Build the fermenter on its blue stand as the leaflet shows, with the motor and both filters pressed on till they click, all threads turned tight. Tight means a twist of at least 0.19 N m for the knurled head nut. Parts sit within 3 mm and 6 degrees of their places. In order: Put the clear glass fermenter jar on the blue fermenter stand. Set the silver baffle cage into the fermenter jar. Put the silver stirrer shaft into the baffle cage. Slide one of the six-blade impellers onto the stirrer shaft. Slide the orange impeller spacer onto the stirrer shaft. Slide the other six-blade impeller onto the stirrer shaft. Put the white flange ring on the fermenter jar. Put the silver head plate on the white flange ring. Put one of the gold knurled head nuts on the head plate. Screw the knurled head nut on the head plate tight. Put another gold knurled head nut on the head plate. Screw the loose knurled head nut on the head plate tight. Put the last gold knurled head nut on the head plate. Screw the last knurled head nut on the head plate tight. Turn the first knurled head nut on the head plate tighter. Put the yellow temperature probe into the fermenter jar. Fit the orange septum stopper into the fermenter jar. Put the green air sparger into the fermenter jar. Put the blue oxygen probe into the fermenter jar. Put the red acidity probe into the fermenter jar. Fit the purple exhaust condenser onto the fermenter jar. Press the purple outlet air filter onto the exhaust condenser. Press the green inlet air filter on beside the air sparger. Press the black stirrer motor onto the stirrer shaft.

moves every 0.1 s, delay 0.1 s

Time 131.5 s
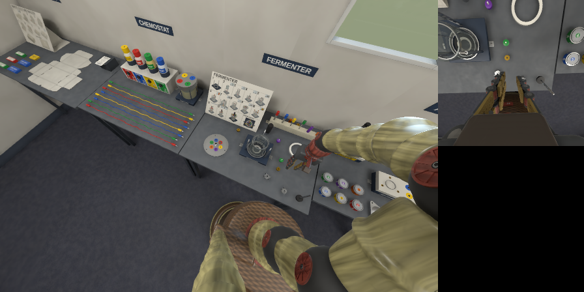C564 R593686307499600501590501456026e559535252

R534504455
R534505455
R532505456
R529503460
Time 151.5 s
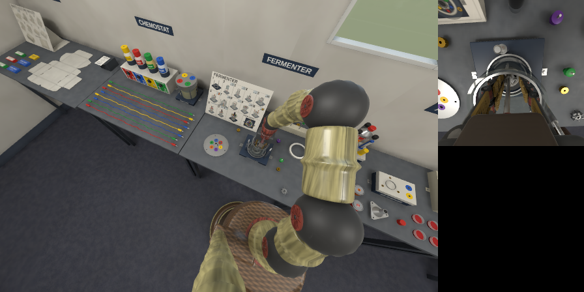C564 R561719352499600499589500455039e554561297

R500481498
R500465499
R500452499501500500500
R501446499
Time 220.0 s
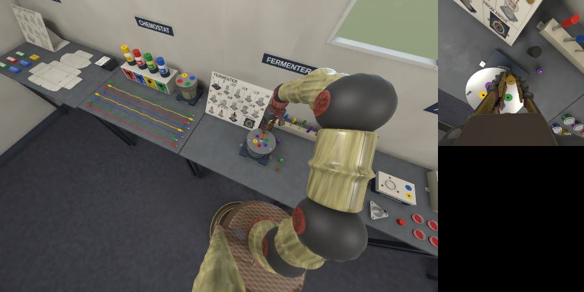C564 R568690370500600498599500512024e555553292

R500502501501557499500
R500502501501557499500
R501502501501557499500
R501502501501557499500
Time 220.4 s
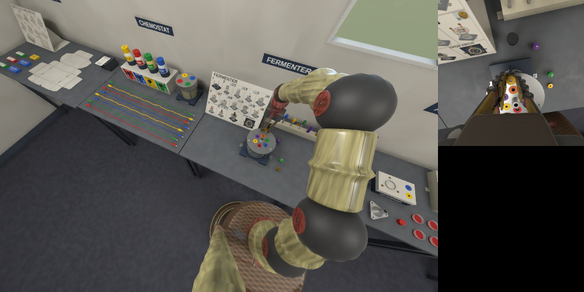C564 R568690370500600498569499428024e555554293

R501502500501557498500
R501502500501557498500
R501502500501557499500
R501502500501557499500
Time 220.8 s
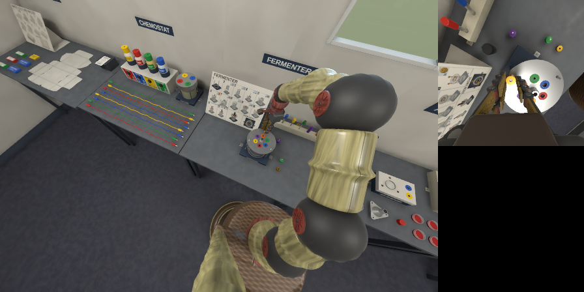C564 R568690370500600498493499400024e556553292

R501502500501557499500
R501502499501557498500
R502502499500557498510
R502502499500557499508
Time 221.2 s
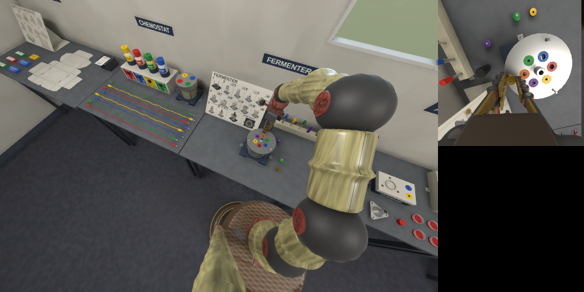C564 R568690370500600499429499430024e555553292

R502502499501549499500
R501502499501511499500
R501502499500469500500
R501498499500448501500
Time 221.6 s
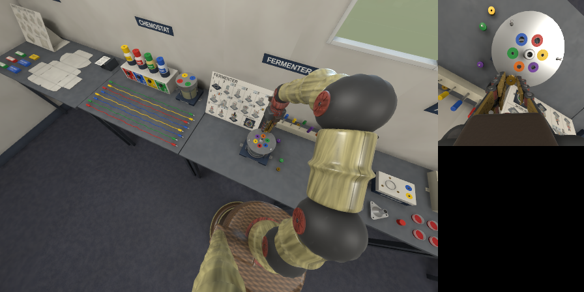C564 R568691370500600498402500479028e556554292

R500496498501444501500
R500497497501443501500
R500498498500443501500
R501499499500443501500
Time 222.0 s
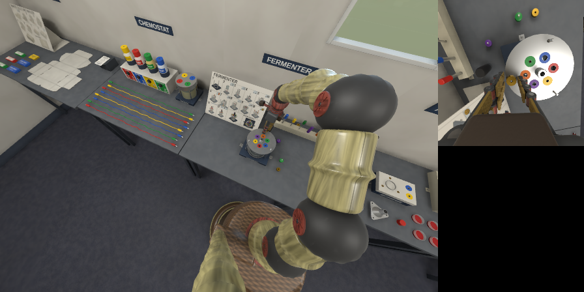C564 R568691369500600499456499410032e555554291

R501499500500443501500
R501499499500444501500
R500498498500444501500
R500498498500443501500
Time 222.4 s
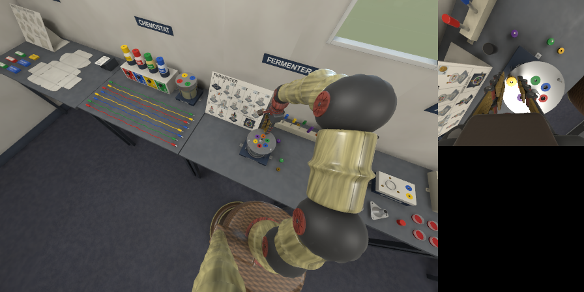C564 R568691369500600499527499404032e555554291

R501498498500443501500
R501498499500443501500
R501498499500444501500
R500498499500444501500
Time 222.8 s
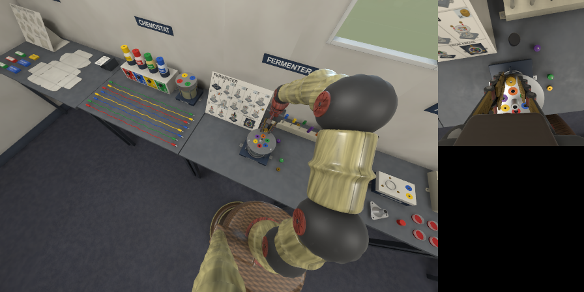C564 R568691369500600499590499456032e555554291

R500498499500443501500
R500498499500443501500
R501499498500443501500
R501499498500443501500
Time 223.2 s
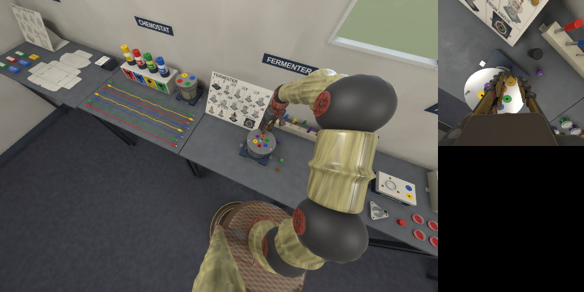C564 R568691369500600499593501537032e555554291

R501498499500444501500
R500498499500444501500
R500498499500443501500
R500499498500443501500
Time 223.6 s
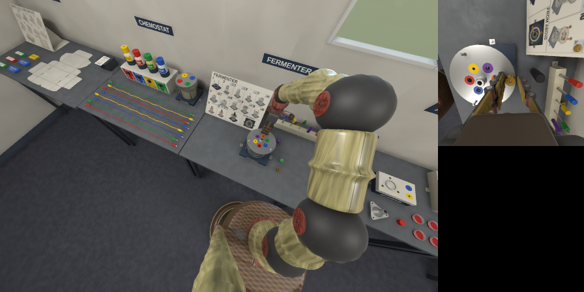C564 R568691369500600498535502594032e555554291

R501498499500443501500
R501498498500443501500
R500498499500444501489
R500499498500444501500
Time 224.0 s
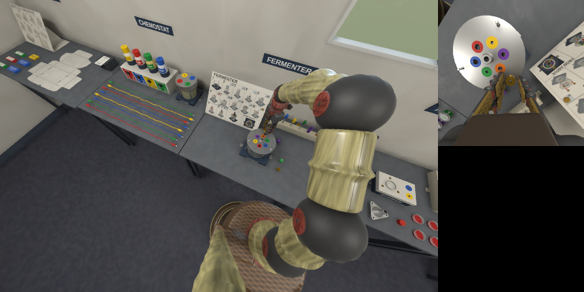C564 R568691369500600498454502589032e555554291

R500498499500447501500
R501498499500466501500
hold
hold
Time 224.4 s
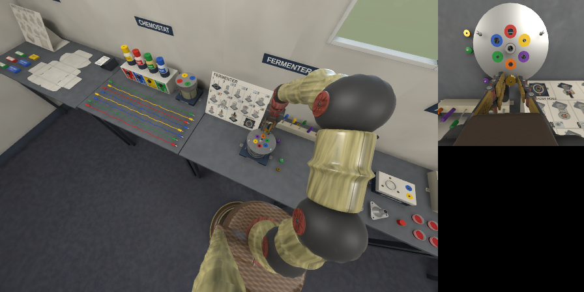C564 R568691369500600498407501537026e555554292

hold
hold
R501498498501500500495
hold
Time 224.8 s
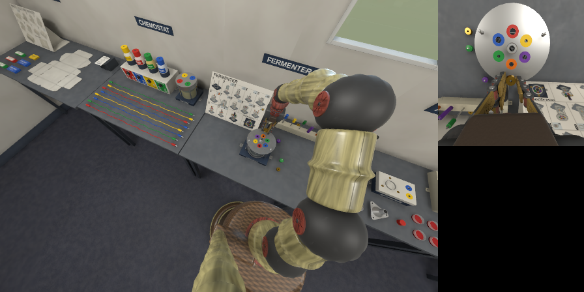C564 R568691369500600498407501537024e555554291

hold
R501498498500521500500
R501498498500543499500
R500498498500553499500
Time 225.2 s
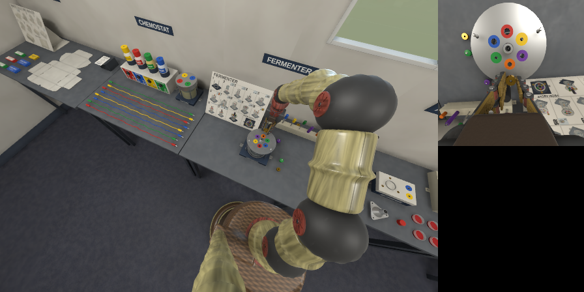C564 R568691369500600499417501555024e555554291

R500498498500553499500
R500498499500553499500
R500498499500553499500
R500498499500553499500
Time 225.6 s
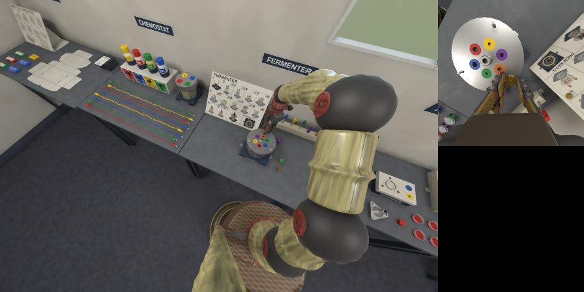C564 R568691369500600499480501598024e555554291

R500498499500553499500
R500498499500553500500
R500498499501553500500
R500498499501553499500
